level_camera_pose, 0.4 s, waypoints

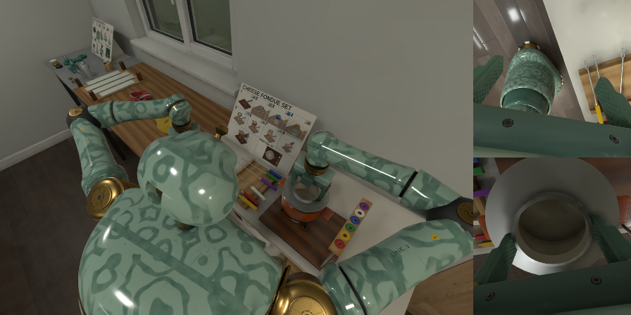R 211 618 400, 1 100 2, 75 1 -66, 87. L -214 628 603, 0 100 -1, 98 0 22, 110. Base. Camera 824, -3 75 67, 100 4 0
R553655350501600502575501434087 L447657401500600499598500522110 B500500500

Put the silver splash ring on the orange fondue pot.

R553657350501600502575501434077
